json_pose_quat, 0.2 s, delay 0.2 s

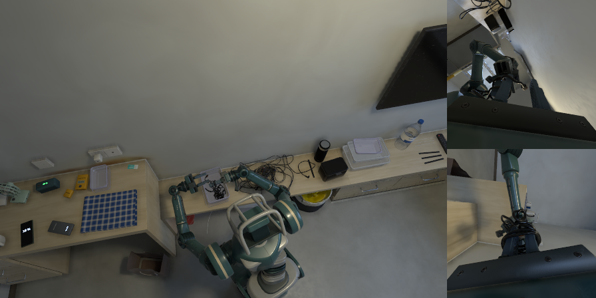R 464 27 351, 17 98 -9, -32 14 94, 14. L 530 29 341, -18 -98 8, 75 -8 65, 36. Base. Camera -240 236 1998, 46 -21 -86, -52 -85 -7
{"right": {"position": [0.464, 0.027, 0.351], "rotation": [0.174, -0.063, 0.736, 0.652], "gripper": 0.014}, "left": {"position": [0.530, 0.029, 0.341], "rotation": [0.640, 0.638, 0.225, -0.364], "gripper": 0.036}, "base": [0.000, 0.000, 0.000]}

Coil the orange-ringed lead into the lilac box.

{"right": {"gripper": 0.000}, "left": {"position": [0.539, 0.045, 0.333], "rotation": [0.552, 0.578, 0.350, -0.489], "gripper": 0.040}}
